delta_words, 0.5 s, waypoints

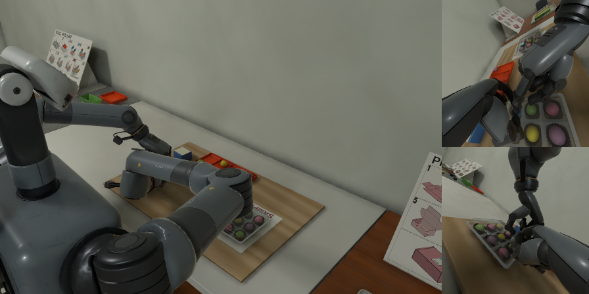R -220 724 1020, 3 91 41, 27 -40 88, 0, tips 35 78 94, 30 111 120, 6 40 64, -13 38 59. L -212 707 1089, 0 100 0, -99 0 14, 9, tips 17 -28 107, 25 -63 109, 6 -44 69, -13 -42 61. Camera 750, 0 49 87, 100 1 0

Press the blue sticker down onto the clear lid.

R down 2 tipaway 0t499499501i500497501m500500500r500500500 L right 1 away 1 open 12t500508501i501490500m500500506r500501505
